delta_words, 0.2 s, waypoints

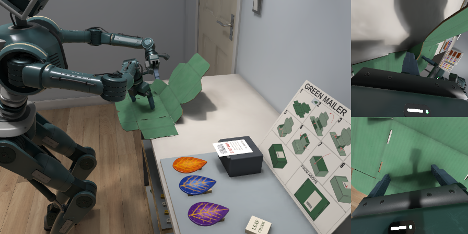R -156 681 1352, 17 95 25, 79 2 -61, 109. L -91 640 1514, 25 68 -69, 14 -73 -67, 0. Base. Camera 1479, 0 49 87, 100 0 0

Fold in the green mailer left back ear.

R right 2 down 12 near 2 tipaway 1 tipleft 2 open 1 L left 11 up 7 near 24 tipaway 5 tipleft 2 B500500500
